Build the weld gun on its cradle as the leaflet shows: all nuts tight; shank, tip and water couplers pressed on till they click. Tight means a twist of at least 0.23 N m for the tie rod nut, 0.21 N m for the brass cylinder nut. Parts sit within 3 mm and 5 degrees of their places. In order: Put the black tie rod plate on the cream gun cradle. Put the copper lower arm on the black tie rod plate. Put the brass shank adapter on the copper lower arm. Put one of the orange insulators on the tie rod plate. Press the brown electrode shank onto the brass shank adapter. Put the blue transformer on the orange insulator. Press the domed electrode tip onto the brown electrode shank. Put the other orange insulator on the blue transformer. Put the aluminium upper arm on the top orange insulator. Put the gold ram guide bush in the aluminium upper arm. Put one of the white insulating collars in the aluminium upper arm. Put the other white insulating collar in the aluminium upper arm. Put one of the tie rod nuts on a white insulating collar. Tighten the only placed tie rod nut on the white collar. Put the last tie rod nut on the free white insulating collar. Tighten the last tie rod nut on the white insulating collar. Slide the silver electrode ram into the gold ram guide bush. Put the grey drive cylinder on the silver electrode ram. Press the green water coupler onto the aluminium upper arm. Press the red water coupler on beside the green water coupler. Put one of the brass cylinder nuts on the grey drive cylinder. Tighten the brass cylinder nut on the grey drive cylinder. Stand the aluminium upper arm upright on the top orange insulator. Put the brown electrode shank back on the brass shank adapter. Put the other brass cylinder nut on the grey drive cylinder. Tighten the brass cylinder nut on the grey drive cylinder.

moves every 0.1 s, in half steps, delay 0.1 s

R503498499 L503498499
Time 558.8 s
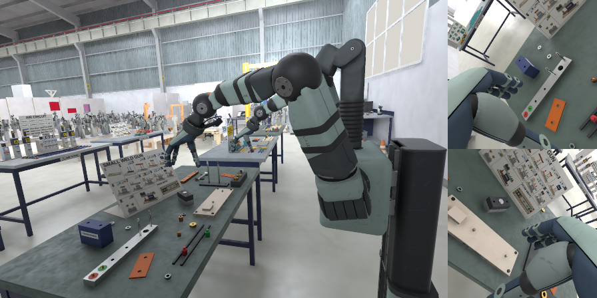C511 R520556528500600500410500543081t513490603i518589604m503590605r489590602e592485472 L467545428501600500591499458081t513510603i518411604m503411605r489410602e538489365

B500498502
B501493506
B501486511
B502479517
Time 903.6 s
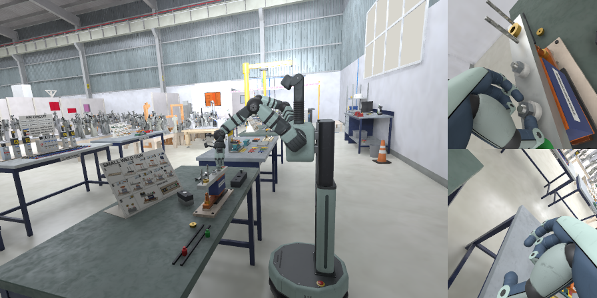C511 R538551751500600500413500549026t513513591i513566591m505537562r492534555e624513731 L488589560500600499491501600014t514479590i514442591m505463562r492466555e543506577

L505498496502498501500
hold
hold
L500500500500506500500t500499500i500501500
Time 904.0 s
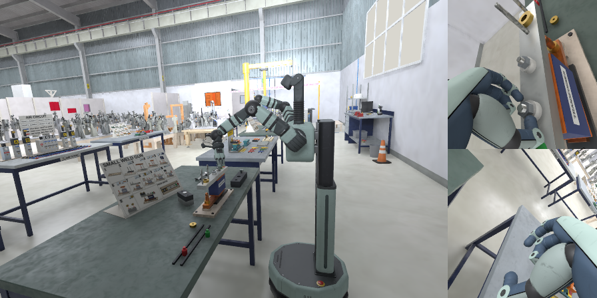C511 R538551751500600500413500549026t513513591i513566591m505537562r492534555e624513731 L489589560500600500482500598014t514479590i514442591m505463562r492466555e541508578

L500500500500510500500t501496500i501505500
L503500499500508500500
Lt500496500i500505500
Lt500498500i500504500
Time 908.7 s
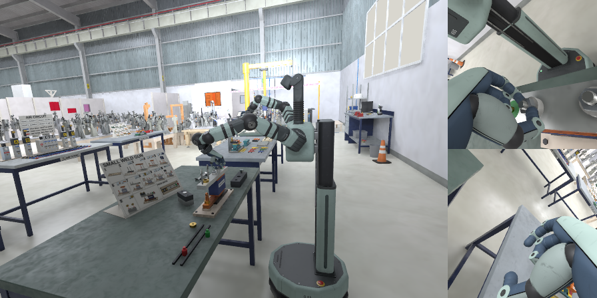C511 R538551751500600499413500549026t513513591i513566591m505537562r492534555e624513731 L488589561500600501404500471004t520472591i515448592m505462553r492464547e533524549

L503500490498522499500
L503500490498508499500t494490493
hold
hold
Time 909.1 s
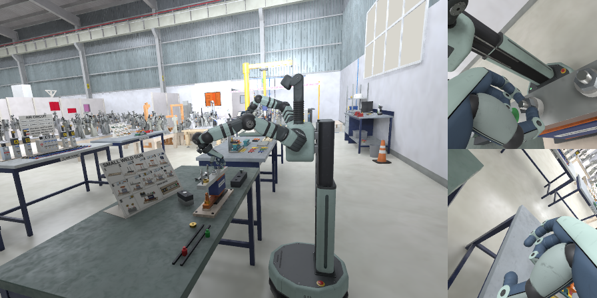C511 R538551751500600499413500549026t513513591i513566591m505537562r492534555e624513731 L488589562500600500400500490005t520472591i515448592m505462553r492464547e532524553

hold
Lt497495497i502508496
Lt501500500i500501500
L501500489498498499500t500501500i500499500
Lt500501500
Lt500502500i500500499
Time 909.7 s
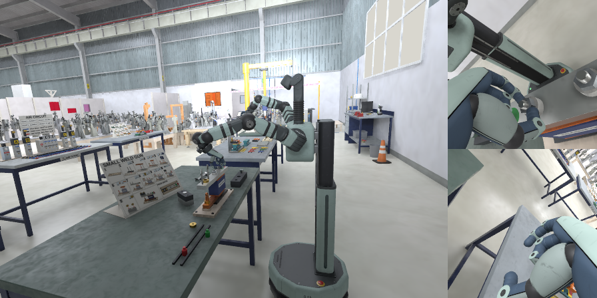C511 R538551751500600499413500549026t513513591i513566591m505537562r492534555e624513731 L488589561500600500401500490006t520473591i515447593m505462553r492464547e532524553

L504502493500492500500t500502500i500500499
L504502497500456500500t499505500i499496499
L502502501500416500500t497506500i500495499m500501504r500501504
L503500499501400498500t496504499m500500505r500502505
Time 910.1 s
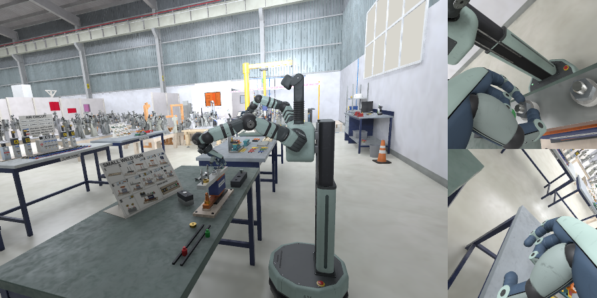C511 R538551750500600500413500549026t513513591i513566591m505537562r492534555e624513731 L488589560500600500403500476010t520475591i514444592m505462553r492464547e533524550

L504498497501398498500t496502500i500499500m500500505r500501506
L503498499500398500500t497500500i500501500m500500505r500501505
L503498499500398500500t498500500m500501504
L503498499502398501500m500500503
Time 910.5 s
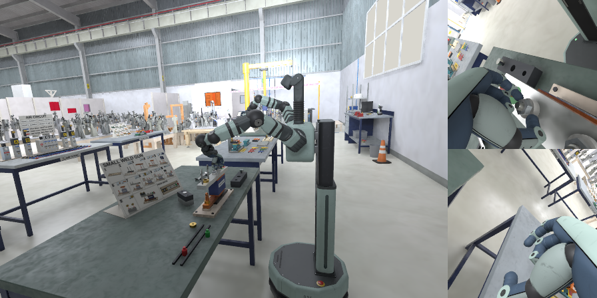C511 R538551750500600500413500549026t513513591i513566591m505537562r492534555e624513731 L488589560500600500447500415015t516479591i514441591m505463559r492466554e541518537

L501498498502398501500m500500502
L501498498502398501500e568470456
L501498498500398500500
L504498497500400500500
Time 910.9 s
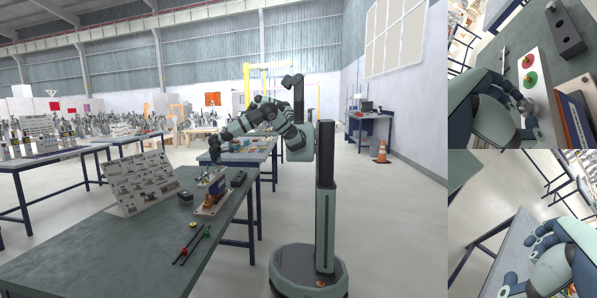C511 R538551750500600500413500549026t513513591i513566591m505537562r492534555e624513731 L487589560501600500522500403014t515479591i514442591m505463562r492467555e556510527

L503496499499398502500
L503498499499398502500
L501498498500398500500
L501498498500398500500
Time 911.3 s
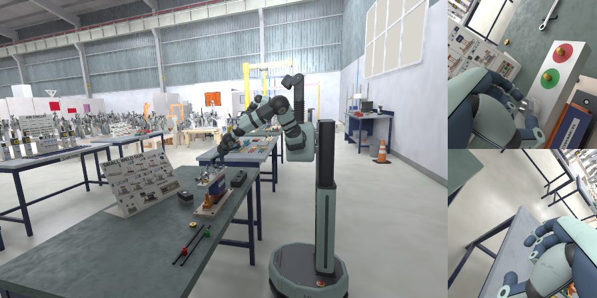C511 R538551750500600500413500549026t513513591i513566591m505537562r492534555e623513731 L488589559501600500584499445014t515479591i514442591m505463562r492467555e566503526

L503498499500398500500e480462578
L502498501502398501500
L502500501501404503500
L502500501499440502500
